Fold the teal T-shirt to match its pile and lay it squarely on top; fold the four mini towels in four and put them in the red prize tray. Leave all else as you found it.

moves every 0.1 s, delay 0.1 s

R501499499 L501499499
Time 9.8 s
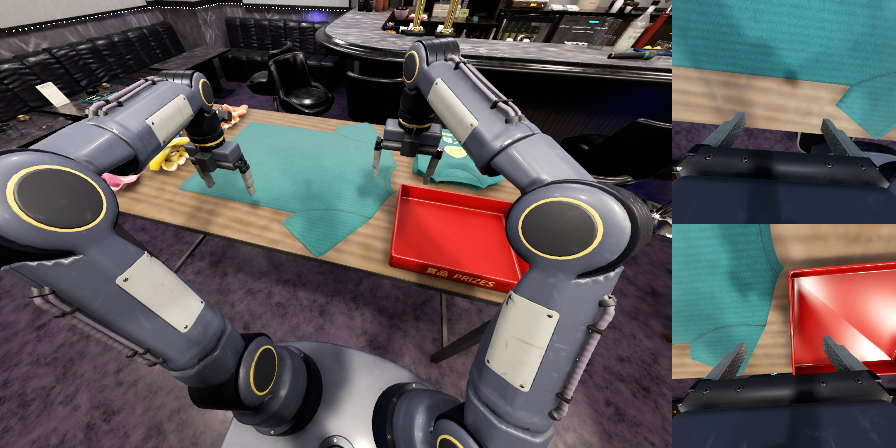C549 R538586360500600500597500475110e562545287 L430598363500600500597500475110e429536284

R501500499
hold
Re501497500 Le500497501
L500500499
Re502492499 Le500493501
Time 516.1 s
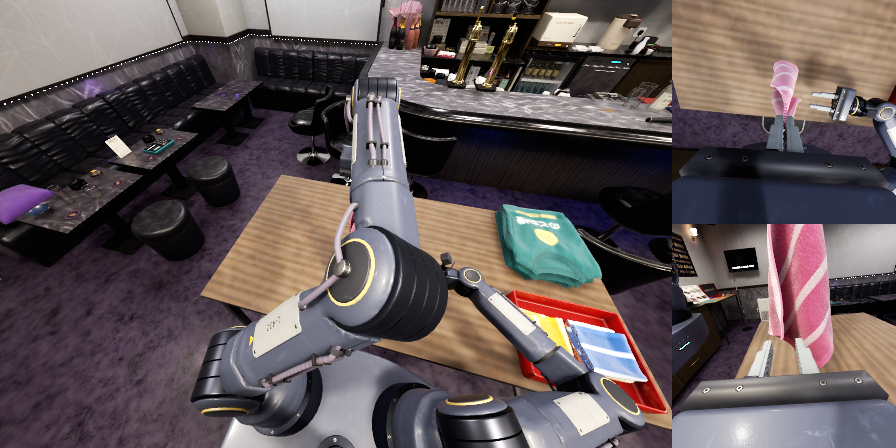C549 R537655338404509527527500596032e630644253 L515597351500600500597500476003e509550273

R484501503500500500497
R483501503
R483501503
R483500503
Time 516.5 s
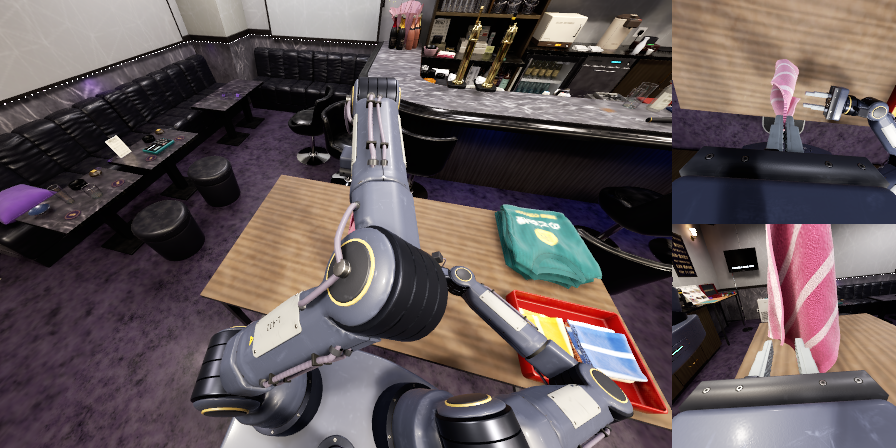C549 R530656339404508526527500596029e629645258 L516597351500600500597500476003e510550273

R483501503
R486500502
R489500501
hold
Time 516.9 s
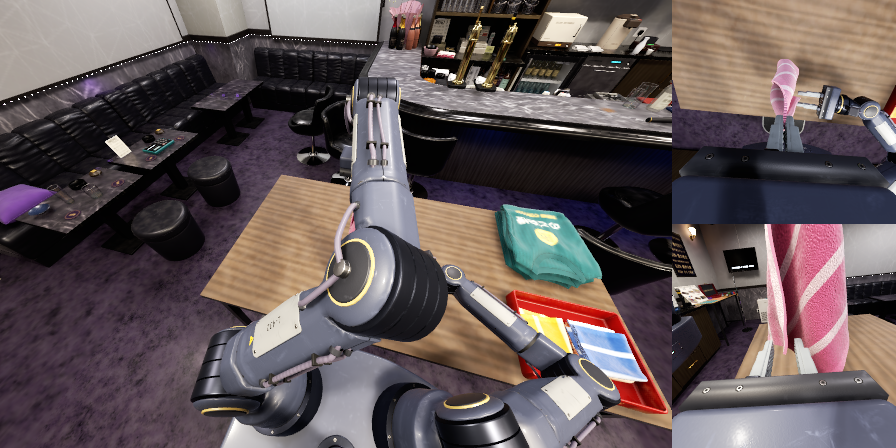C549 R525656340404508527527500596029e628646261 L516597351500600500597500476003e510550273

R497500500
hold
hold
hold
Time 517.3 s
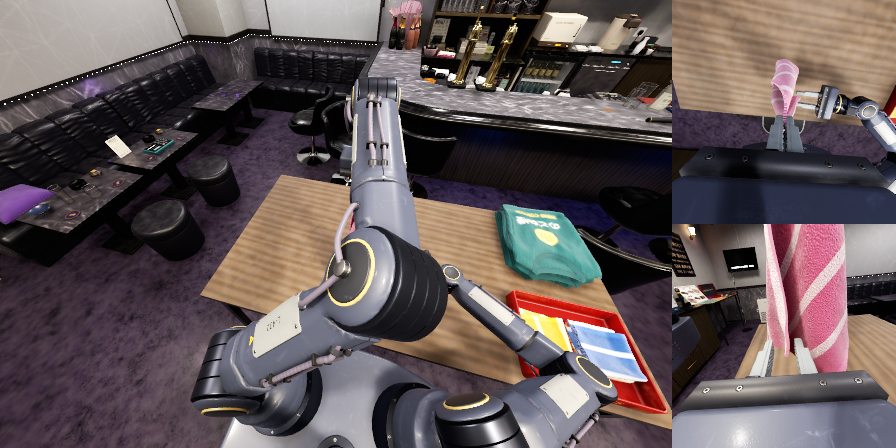C549 R524656341404509527527500596029e627646262 L516597351500600500597500476003e510550273

R499499499500501500485
hold
hold
hold
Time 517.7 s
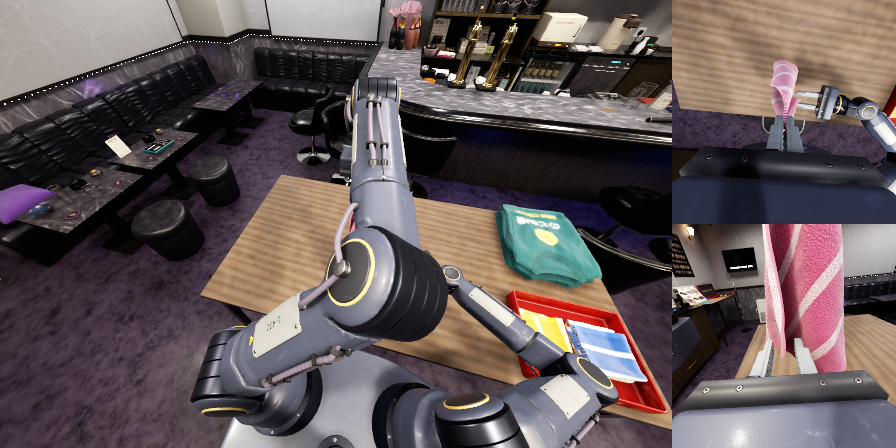C549 R524656341404508527528501596029e627646262 L516597351500600500597500476003e510550273

hold
hold
R498499499500500499486
hold
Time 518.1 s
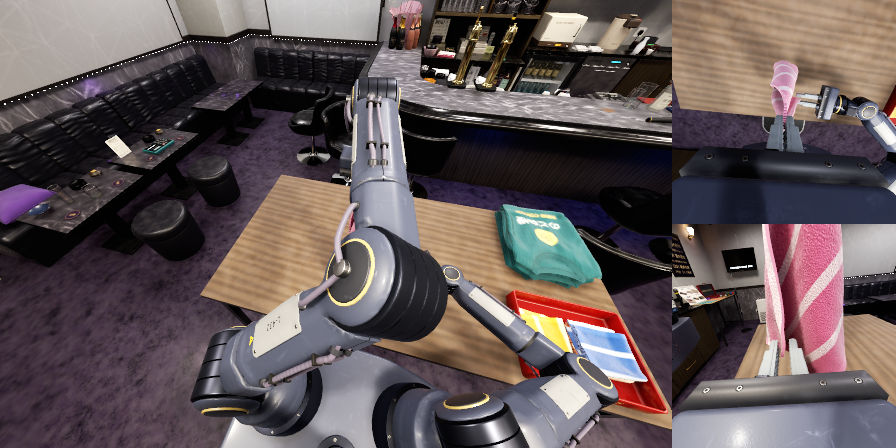C549 R524656341404508527528501596007e627646262 L516597351500600500597500476003e510550273

hold
hold
hold
hold
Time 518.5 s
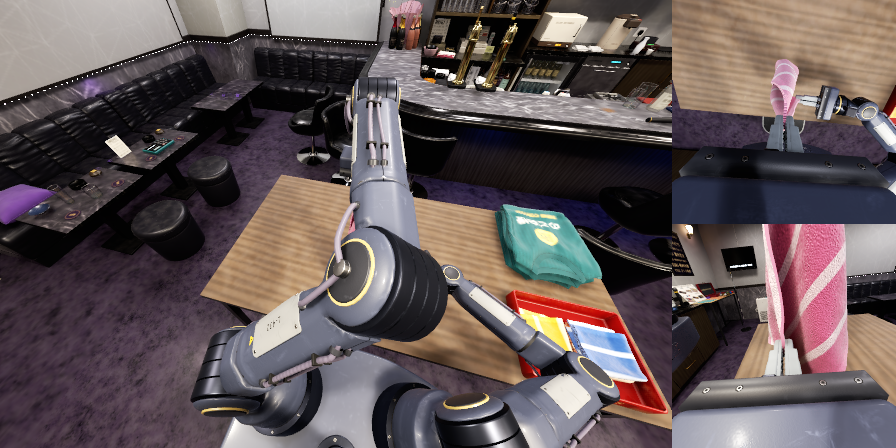C549 R524656340404509527528500596003e628645262 L516597351500600500597500476003e510550273

hold
hold
hold
hold
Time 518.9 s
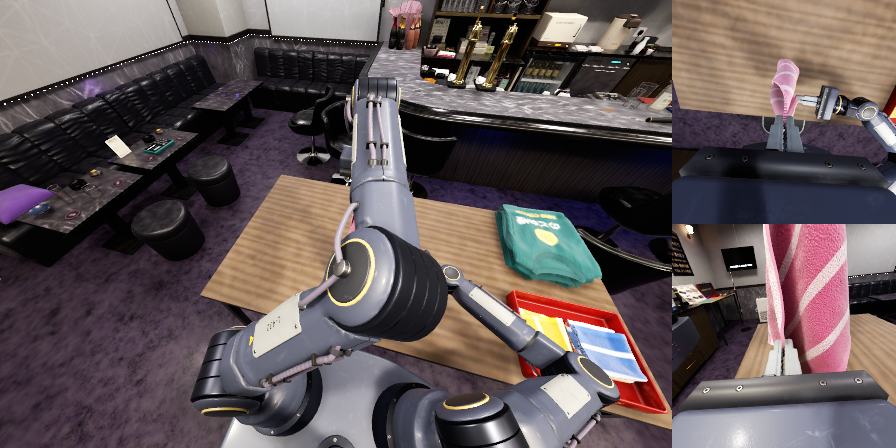C549 R524656340404509527528500596003e627645262 L516597351500600500597500476003e510550273

hold
hold
hold
hold
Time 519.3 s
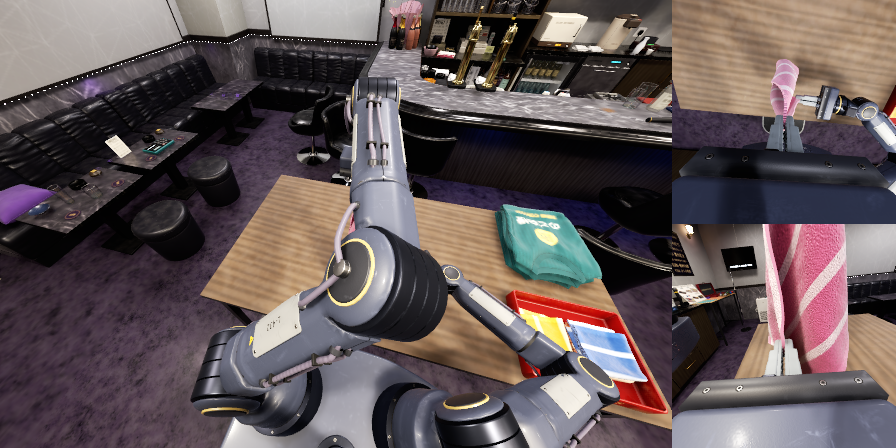C549 R524656341404509527528500596003e627645262 L516597351500600500597500476003e510550273

hold
hold
hold
hold
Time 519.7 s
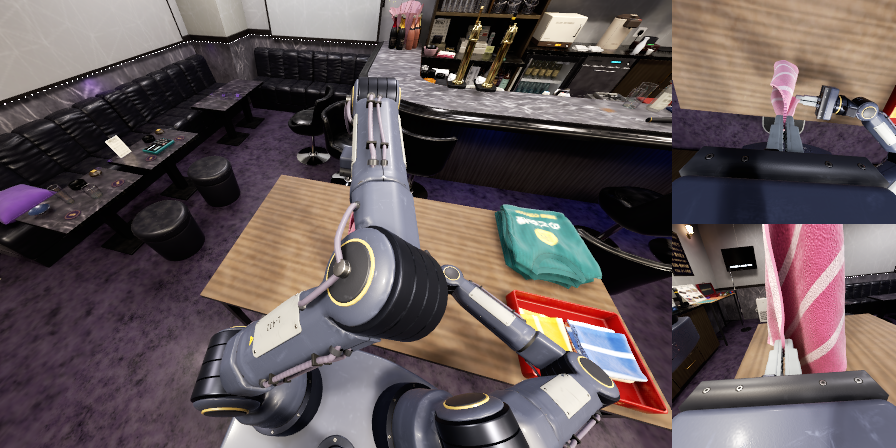C549 R524656340404509527528500596003e627645262 L516597351500600500597500476003e510550273

hold
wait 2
R502499497499500498500 L497500500499498500500
R505498495497501495500 L496501501498495500500
R508496492495503492500 L494502503497491499500
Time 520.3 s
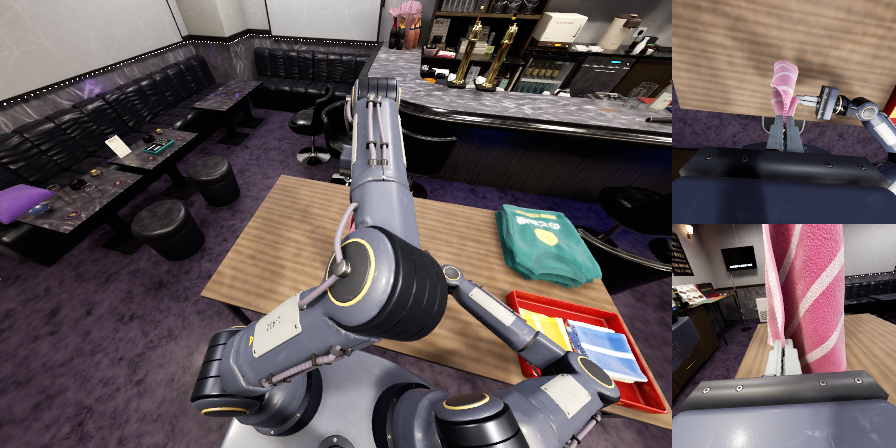C549 R525656340404510527528501596003e628645262 L515597351500600500597500477003e510550273

R510494489494503490500 L493503504496488499500
R512492488493503489500 L491503504495486499500
R512490488493503489500 L492504504495487500500
R513488488493504488500 L491504505495487499500e494499515
